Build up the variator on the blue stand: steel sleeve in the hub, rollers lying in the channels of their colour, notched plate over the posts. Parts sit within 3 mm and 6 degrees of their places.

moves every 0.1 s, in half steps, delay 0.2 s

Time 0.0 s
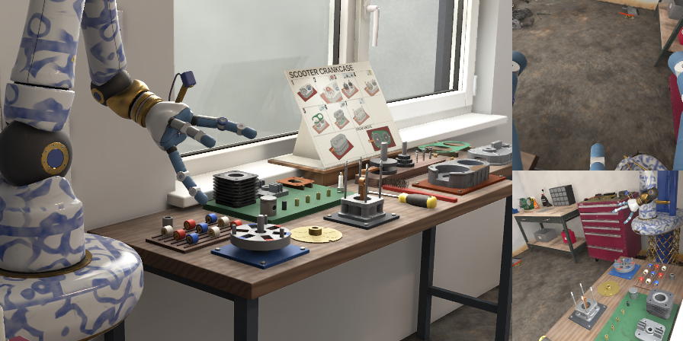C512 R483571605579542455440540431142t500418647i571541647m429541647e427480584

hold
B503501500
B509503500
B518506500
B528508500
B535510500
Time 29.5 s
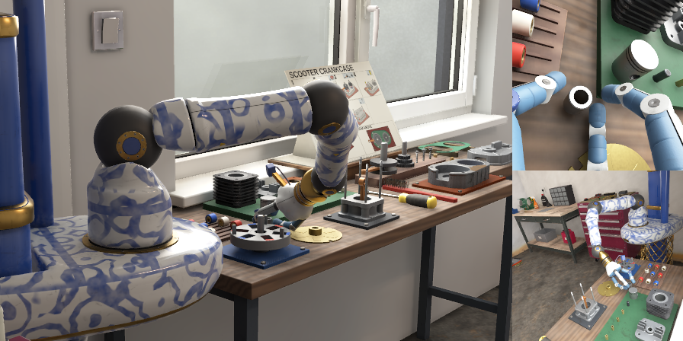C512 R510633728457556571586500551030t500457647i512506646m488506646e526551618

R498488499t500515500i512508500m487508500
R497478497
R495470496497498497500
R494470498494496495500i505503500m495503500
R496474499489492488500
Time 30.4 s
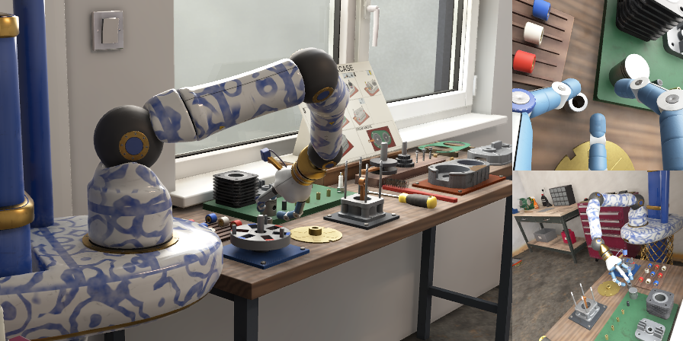C512 R509625727460569560581496558040t500472647i524514646m476514647e519535625

R494486501478486477500
R493486499478488477500
R494488498476488478500
R493492497476486478500
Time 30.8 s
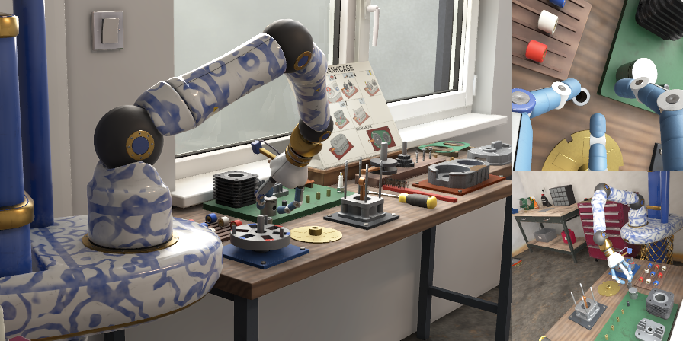C512 R509623727467584544574494567040t500472647i524514646m476514647e508524636

R491498498478486477500
R490504497478486477500
R491508498476486478500
R494512498476486478500
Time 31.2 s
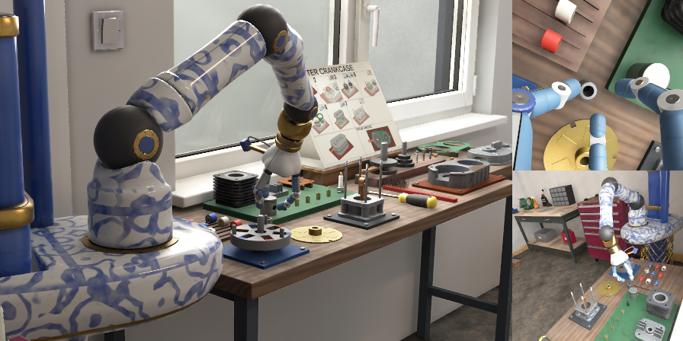C512 R507622726478594526566494575040t500472647i524514646m476514647e497520645

R494512501478486477500
R496512502478488477500
R497512500479488478500
R497512500484490485500
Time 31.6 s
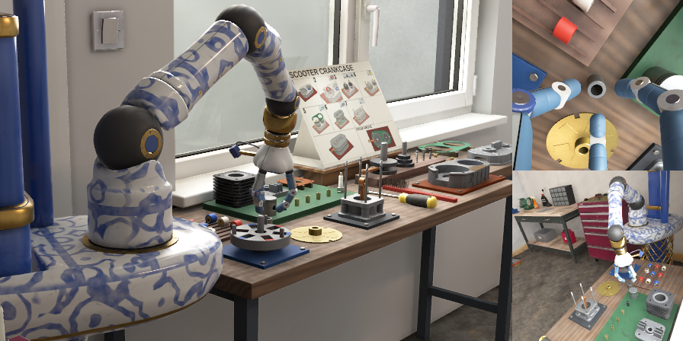C512 R507625725494600506556498583040t500472647i524514646m476514647e488522654

R497512500492496491500
R500516500
R500518500
R500518500
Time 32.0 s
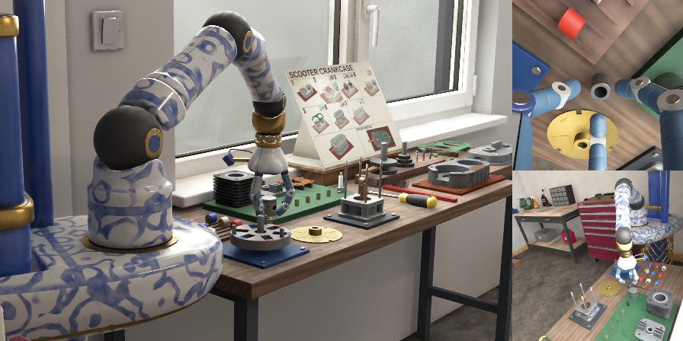C512 R507628725500600500554500584040t500472647i524514646m476514647e484524658

R498518499
R500512500
R500508500500498500500
hold
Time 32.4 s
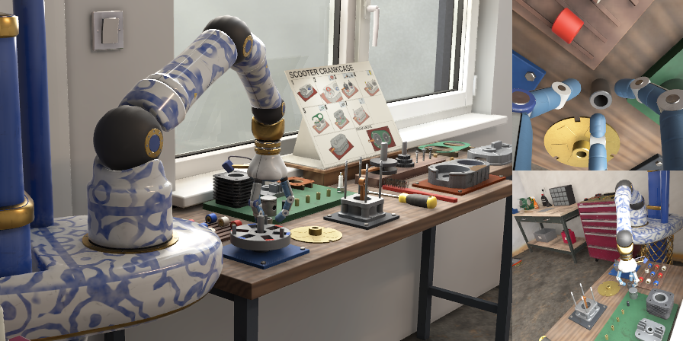C512 R507632725500600500554500584040t500472647i524514646m476514647e484526659

R500500500500500500500
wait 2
R502500501t500503500i498499500m502499500
R503500505t500505500i496497500m504498500
Rt500505500
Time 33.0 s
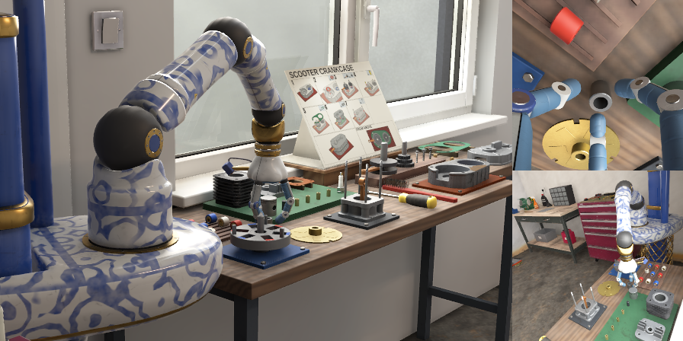C512 R507632725500600500553500585039t500473647i524514646m476514647e484527659

Rt500505500i496497500m504497500
Rt500505500i496498500m504497500
Rt500505500i496498500m504497500
Rt500505500i496498500m504498500
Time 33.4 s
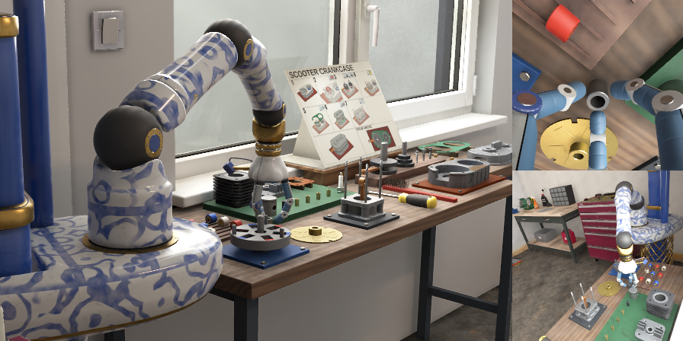C512 R507632726500600500553500585028t500479647i519511646m480511647e484528660

Rt500505500i496498500m504498500
R501492498t500501500i498499500m502499500
R500482497t500503498i496497498m505497498
R499466486500504500500t500506496i492495495m509495495
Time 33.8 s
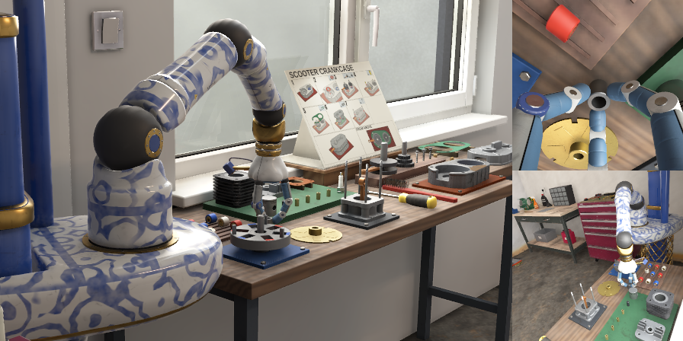C512 R507631726500600500553500585022t500483647i517510647m483510647e484527660

R497450472500506500500t500509496i489493494m512493494
R495440449500508500500m511494494
R493438430500508500500
R491442416509508495500
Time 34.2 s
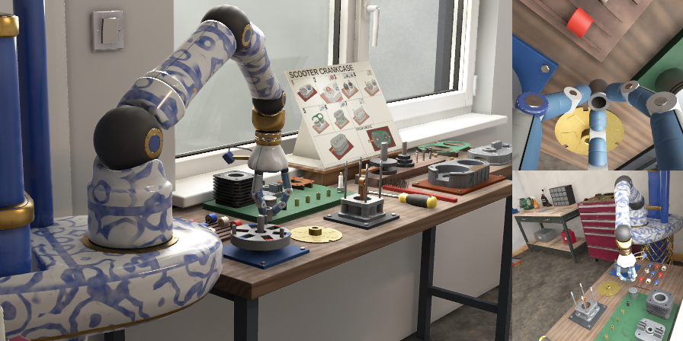C512 R506620718500600501557499582019t500484646i516509646m484509646e483517654

R489448409519508490500t500508496i489495495m510494495
R489456406518508491500
R490462407511508496500
R491472416495508503500
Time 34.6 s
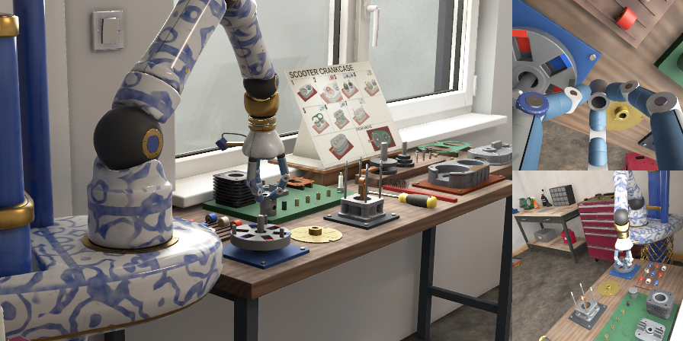C512 R504611701507599512561487578019t500484646i516509646m484509646e477496636

R492482427481506510500
R496498451477506512500
R499508473484508510500
R499510489491504505500
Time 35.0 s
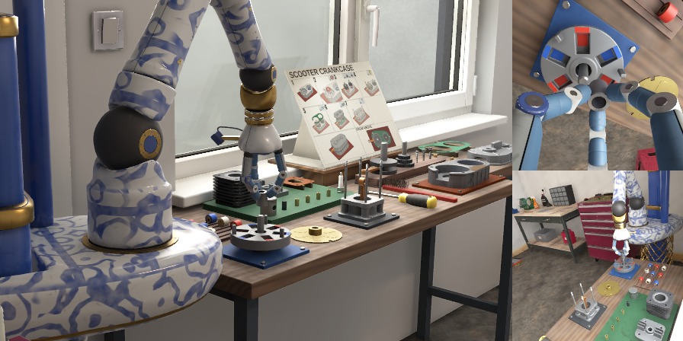C512 R502607685501600503566497575019t500484646i516509646m484509646e475490628

R500508497
R500504500
hold
hold
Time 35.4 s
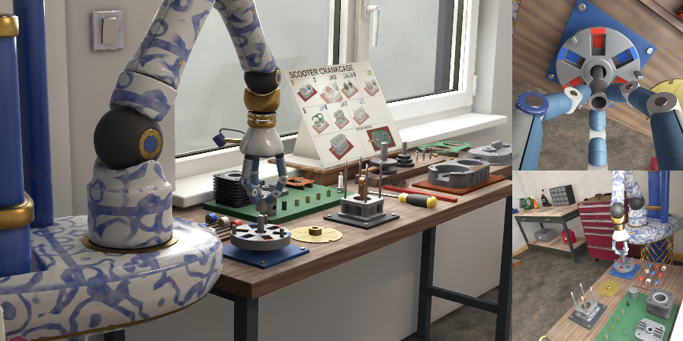C512 R502609684500600500567500574019t500484646i516509646m484509646e476492629

R500504500
R498510499
R498514499
R500516500
R500522500i490493495
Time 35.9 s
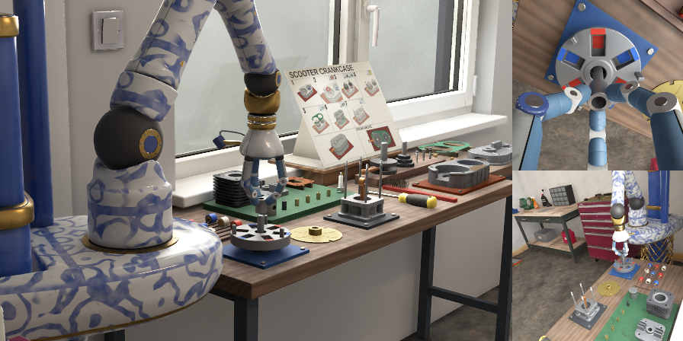C512 R502610684500600500567500574019t500484646i516509646m484509646e476492630

R500528500
R500532500e517514511
R500534500
R500534497
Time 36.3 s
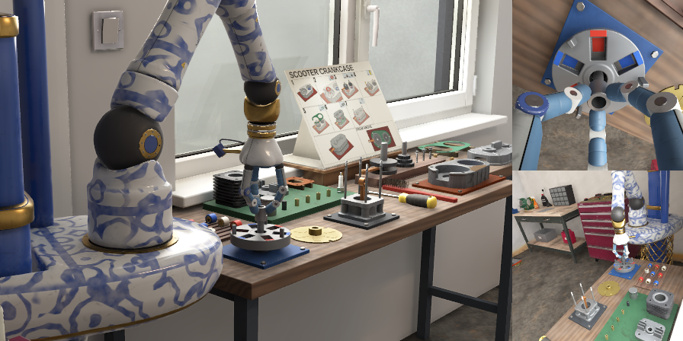C512 R502616684500600500567500574019t500484646i516509646m484509646e479495633

R498530499
R500522500
R500516500
hold
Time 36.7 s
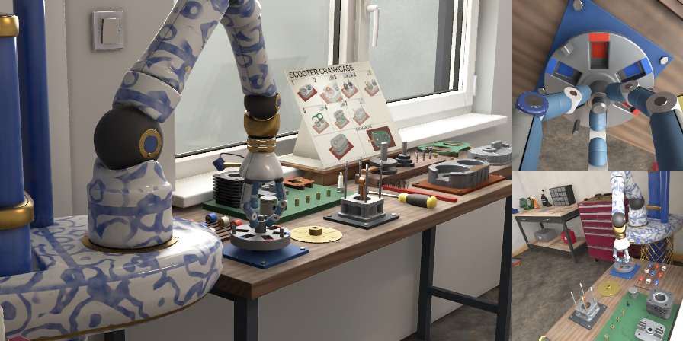C512 R502623684500600500567500574019t500484646i516509646m484509646e481498636

hold
hold
hold
R500502500t500506497i492496496m508496496
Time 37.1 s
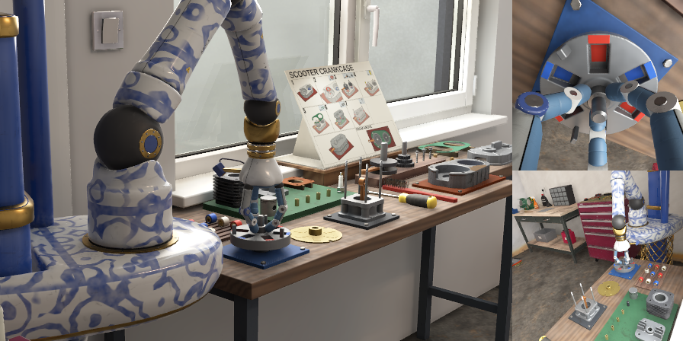C512 R502624684500600500567500574019t500484646i516509646m484509646e482499636

Rt500502499i497499499m503499499
R500496500t500499500i501500500m499500500
R500488500t500499500i501501500m499501500
R500470500t500498500i502501500m499501500
R498456506t500498500i502501500m498501500
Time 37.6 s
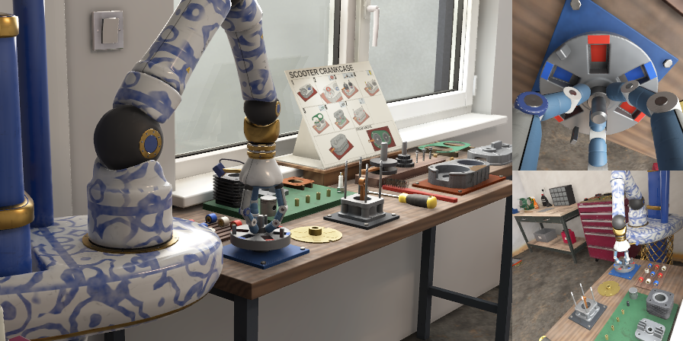C512 R502623684500600500567500574022t500482646i517510647m483510647e481498636

R491458534505500507500t500494500i504502500m496502500
R484472564510500513500
R481490580511500514500t500496500
R479504583514500514500t500498500i501501500
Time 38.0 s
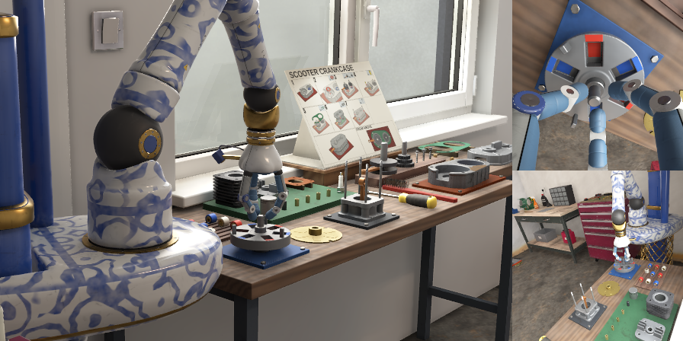C512 R500615691496600504567500574031t500477646i520511646m480512647e481497634

R477514585514500514500
R480520582514502514500
R481524575514502514500
R484528564514500514500
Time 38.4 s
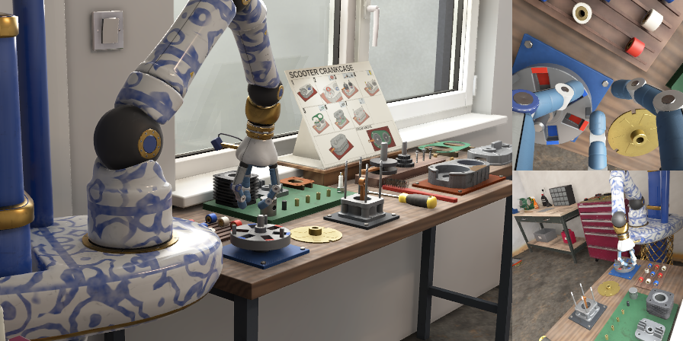C512 R495618710485598513567500574033t500475646i521512646m479512647e486505641

R489528542514500514500
R495522522514500514500
R497514507
R499510502
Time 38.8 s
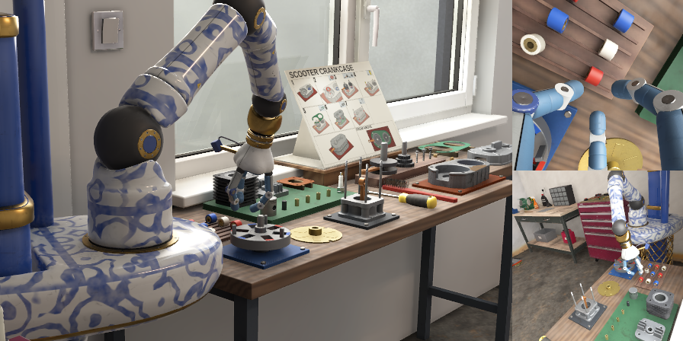C512 R493623720475594522567500574034t500475646i521512647m479512647e493514644

R499504502502502501500
hold
R501500498500500500500
hold
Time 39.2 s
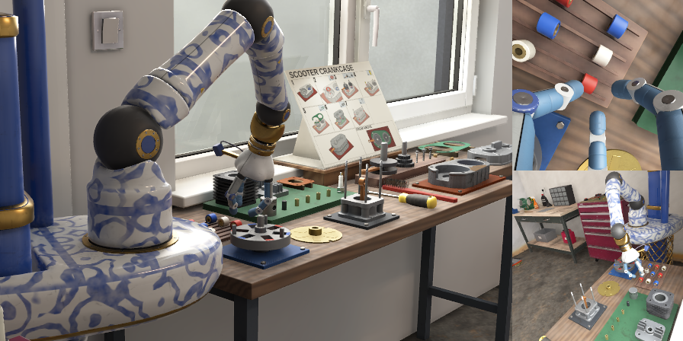C512 R492624720474594524568500574034t500475646i521512647m479512647e494515644

Rt500495500i497499501m503499501
hold
Rt500495500
Rt500496500i498498500m502498500
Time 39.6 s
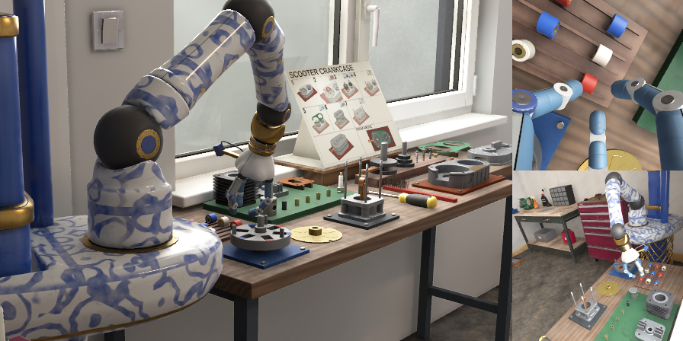C512 R493625720474594523567500574034t500471646i519512647m481511648e494515644

Ri498498500m503498500
Rt500499500i497498500
Rm503498500
Ri497498500m504498499
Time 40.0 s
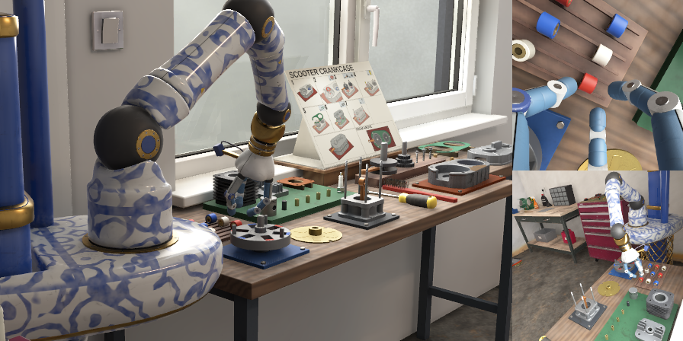C512 R493625720474594523567500574031t500468647i516509647m484509648e494515644

Ri496498499m504498499
Ri496498499m503498499
hold
hold
R498512499500498500500
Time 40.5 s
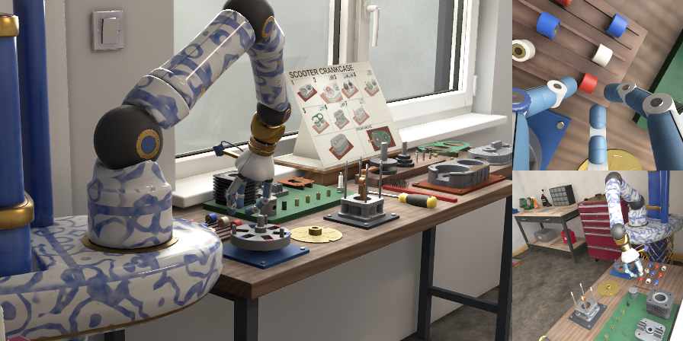C512 R493625720474594523567500574025t500468647i513507647m487507647e494515644

R497526500
R496530502
R496526502
R499518502
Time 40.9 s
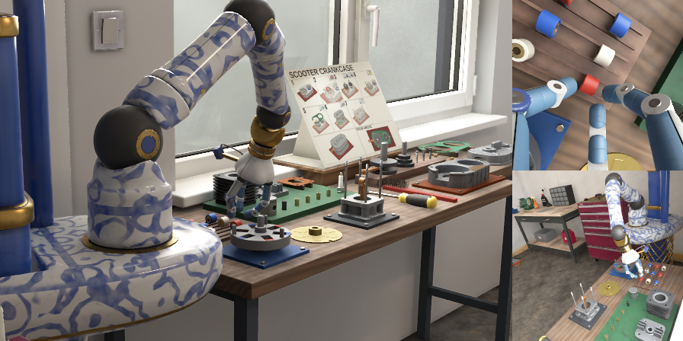C512 R492628720474594523567500574024t500468646i512507647m488507647e495517646

R500512500
R500504500
hold
hold
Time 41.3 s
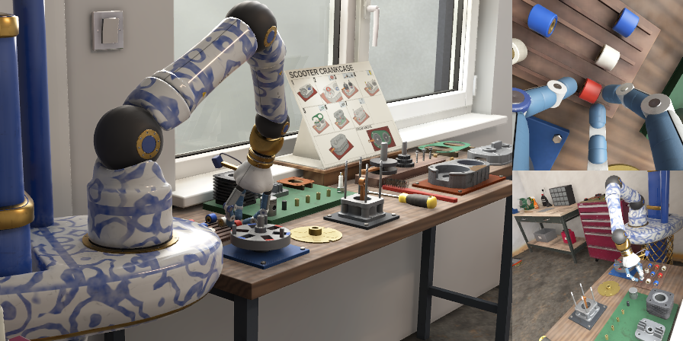C512 R492632720474594523567500574024t500468646i512507647m488507647e495519647

R500500500t500506501i496498500m504498500
hold
Rt500507500i496497499m504498499
Rt500505499i495497498m505497498
Rt500507498i494497498m506497498
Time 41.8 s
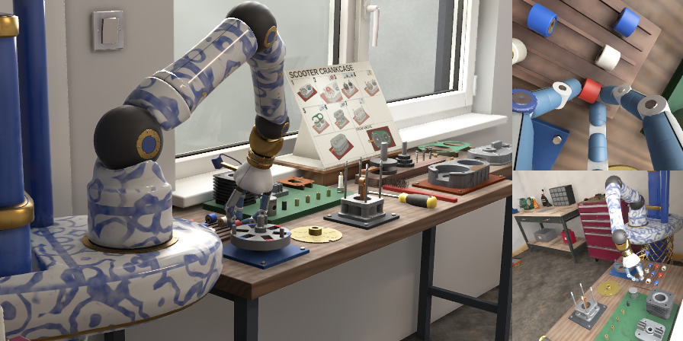C512 R492632720474594523567500574016t500473647i509505647m491506647e495519647

Rt500509498
Rt500511497i495496498m505496498
Rt500511496i494494496m505495497
Rt500511495i494492495m506493496
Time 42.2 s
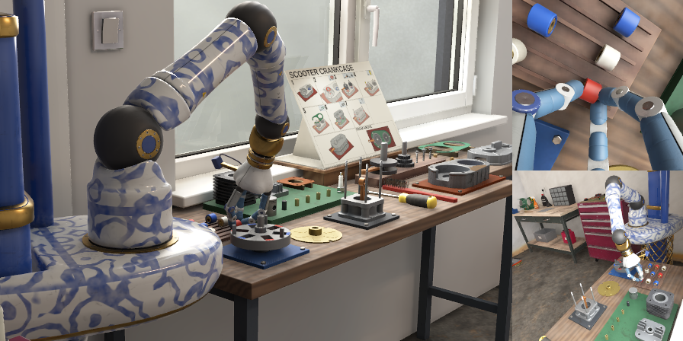C512 R492632720474594523567500574013t500476647i507506647m492506647e495519647

Ri495491495m506491495
hold
hold
R500492500
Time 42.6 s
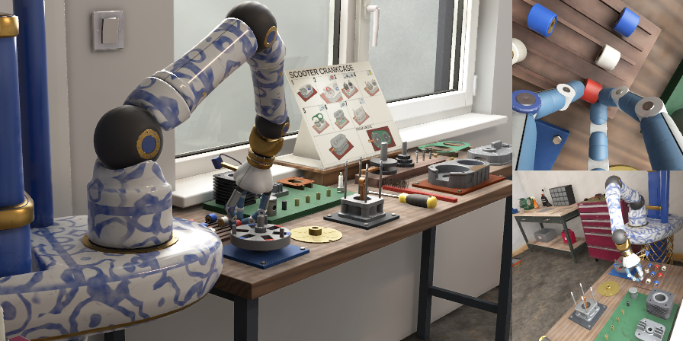C512 R492632720474594523567500574012t500476647i507505646m492505647e495519647

R501482498
R503464490499508502500
R507448475496516505500
R515438456493520505500
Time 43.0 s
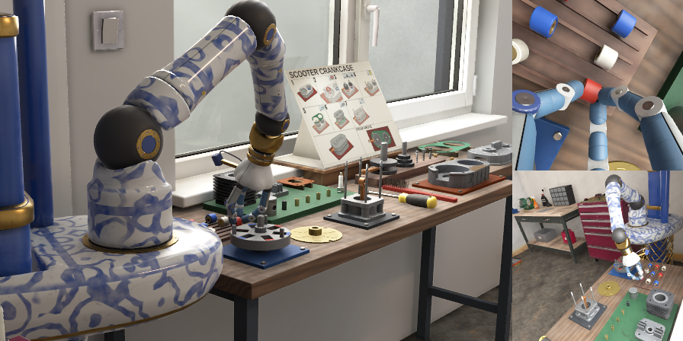C512 R492628720474594523569501573012t500476647i507505646m492505647e494516645

R523434436493520502500
R527442422493520502500
R530450416493520502500
R532462410493522499500
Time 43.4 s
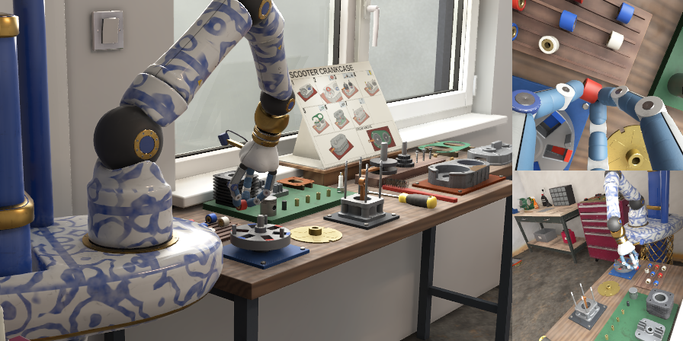C512 R496615707476594524579505561012t500476647i507505646m492505647e492503634

R534472407493522497500
R534488407493520497500
R533504408494518495500
R526524423493518492500
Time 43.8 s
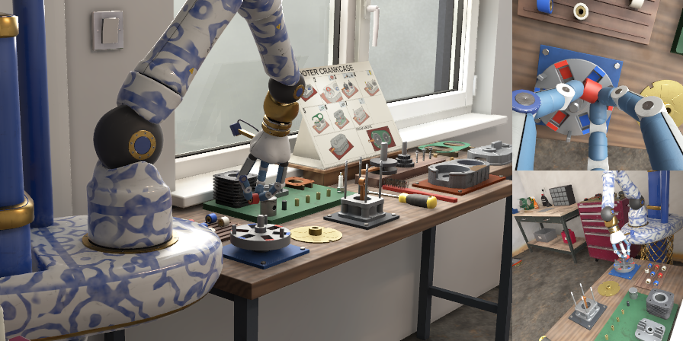C512 R503609687481595523588506548012t500476647i507505646m492505647e487493621

R520538444493520492500
R508538471495518491500
R503530487495514491500
R500518497497508495500
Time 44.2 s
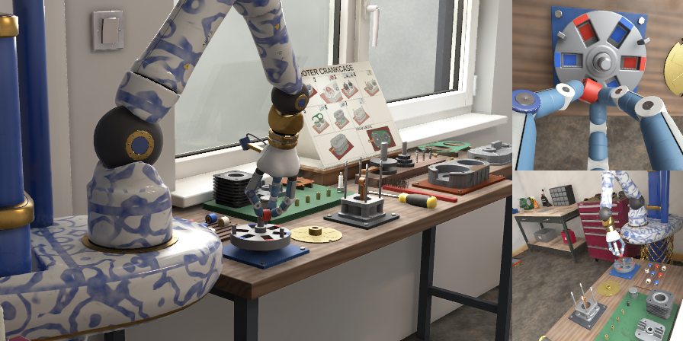C512 R508616675491597522594501534012t500476647i507505646m492505647e486492618

R500510500
R500504500
hold
hold
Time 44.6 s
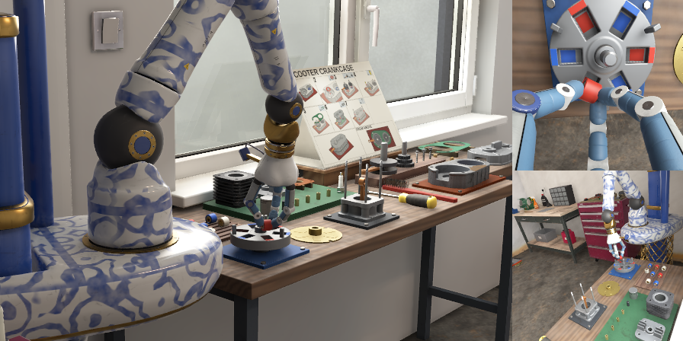C512 R508618674493598521595500531012t500476647i507505646m492505647e486492620

hold
R500506500500502500500
R500514500500504500500
R500520500
R498520499
R498516499
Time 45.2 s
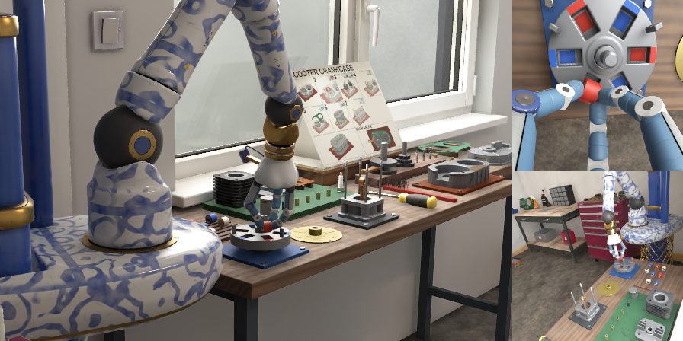C512 R508620675493598521596500530012t500476647i507505646m492505647e487493621

R500512500
R500508500
hold
hold
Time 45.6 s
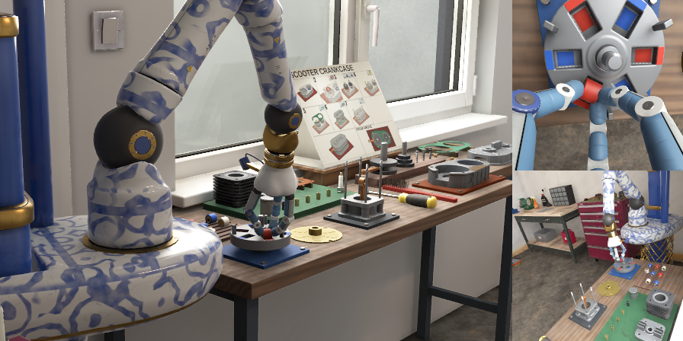C512 R508624674493598521595500530012t500476647i507505646m492505647e489495623

hold
Rt500495499i504502500m496502500
Rt500496498
Rt500495498
Rt500493499i504502500m496502500
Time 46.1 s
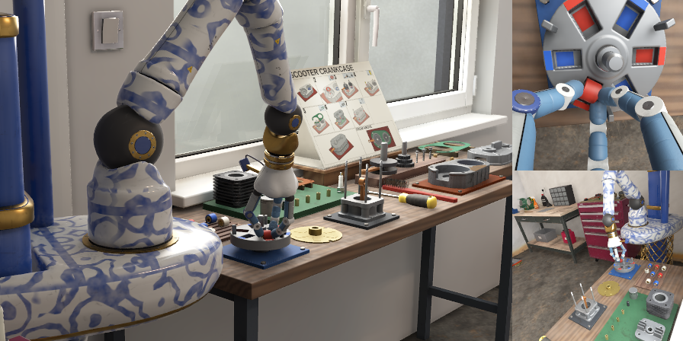C512 R508624674493598521595500530015t500473646i508505646m492506646e489495623

Rt500494501i501501500m499501500
Rt500498501
Rt500501501m500499500
hold
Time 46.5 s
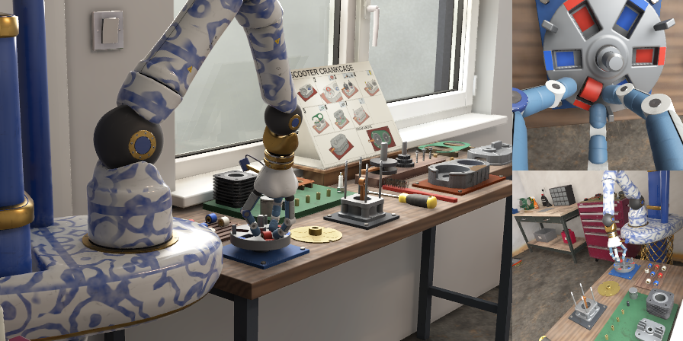C512 R508624674493598521595500530024t500468646i512507646m488507646e489495623

Ri500499500
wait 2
R500488500
R497474500
R489454504500490500500
R478442511502480501500
